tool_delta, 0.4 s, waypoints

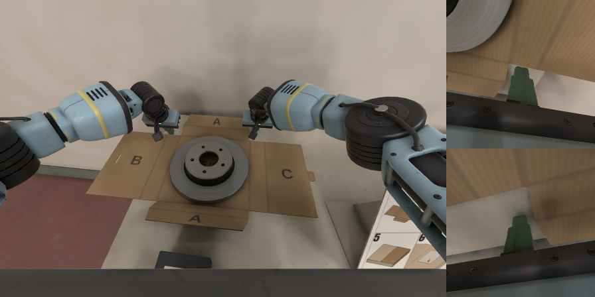R 133 520 537, 4 93 37, -99 0 11, 0. L -203 483 494, 4 94 34, -99 1 10, 0. Base. Head 0 50. Camera 538, 0 77 64, 100 0 0

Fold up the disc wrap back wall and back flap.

R501500501500500500500 L441495547500487500501
